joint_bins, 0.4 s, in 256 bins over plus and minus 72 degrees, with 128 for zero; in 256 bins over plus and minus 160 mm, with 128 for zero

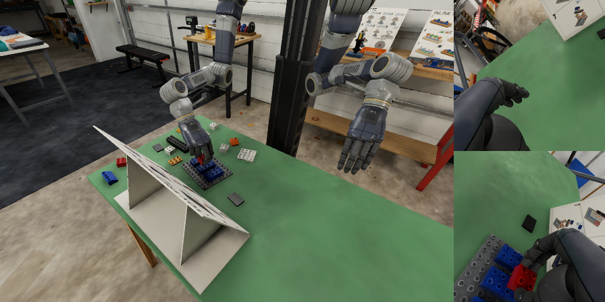R joints -6 24 -7 71 37 -79 -68, 484 -21 76, 0 1 -100, 21 98 1, 26, tips 15 26 124, 24 66 125, 6 66 125, -10 43 56, -22 42 51. L joints 24 -14 32 125 33 -86 -41, 289 371 164, 0 0 -100, -99 -11 0, 96, tips 15 12 123, 21 -106 124, 4 -106 125, -13 -107 122, -28 -104 102. Torso joints 661. Base. Camera 855 416 563, -58 -51 -63, -65 76 -2

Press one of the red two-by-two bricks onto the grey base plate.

135 132 137 116 128 126 113 28 128 127 128 128 128 128 128 128 128 128 128 128 128 128 128 128 128 128 128 128 128 128 255 128 128 128 128 128 128 128 128 128 128 128 128 128 128 128 128 128 128 128
